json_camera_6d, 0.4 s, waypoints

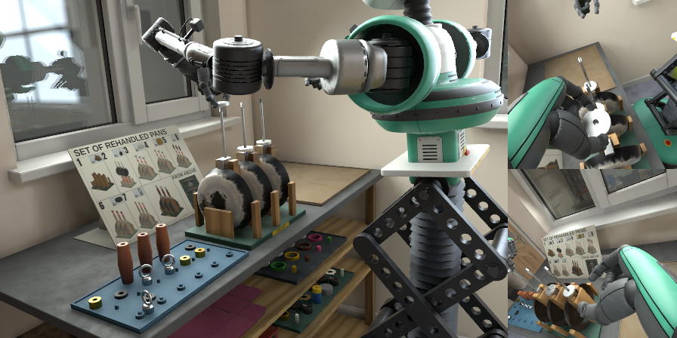R 192 -271 1450, -47 67 -58, -82 -10 56, 21, tips 14 22 125, 15 72 126, 6 43 74, -10 40 66, -22 39 59. L -87 -175 1192, 40 92 5, -50 26 -83, 25, tips 17 -19 124, 16 -72 125, 6 -45 62, -10 -43 56, -22 -42 51. Base. Camera 490, -6 -97 -25
{"right": {"position": [0.192, -0.271, 1.450], "rotation": [-0.320, -0.740, -0.592, -0.821, -0.095, 0.563], "gripper": 0.021, "thumb": [0.014, 0.022, 0.125], "index": [0.015, 0.072, 0.126], "middle": [0.006, 0.043, 0.074], "ring": [-0.010, 0.040, 0.066], "little": [-0.022, 0.039, 0.059]}, "left": {"position": [-0.087, -0.175, 1.192], "rotation": [0.771, -0.306, -0.559, -0.497, 0.261, -0.827], "gripper": 0.025, "thumb": [0.017, -0.019, 0.124], "index": [0.016, -0.072, 0.125], "middle": [0.006, -0.045, 0.062], "ring": [-0.010, -0.043, 0.056], "little": [-0.022, -0.042, 0.051]}, "base": [0.000, 0.000, 0.000]}

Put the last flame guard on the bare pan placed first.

{"right": {"position": [0.193, -0.271, 1.450], "rotation": [-0.320, -0.740, -0.592, -0.821, -0.095, 0.563], "gripper": 0.021, "thumb": [0.014, 0.022, 0.125], "index": [0.015, 0.072, 0.126], "middle": [0.006, 0.043, 0.074], "ring": [-0.010, 0.040, 0.066], "little": [-0.021, 0.040, 0.059]}, "left": {"position": [-0.086, -0.167, 1.195], "rotation": [0.775, -0.293, -0.560, -0.497, 0.264, -0.827], "gripper": 0.010, "thumb": [0.018, -0.036, 0.121], "index": [0.017, -0.055, 0.121], "middle": [0.007, -0.045, 0.062], "ring": [-0.010, -0.044, 0.055], "little": [-0.022, -0.042, 0.051]}, "base": [0.000, 0.000, 0.000]}
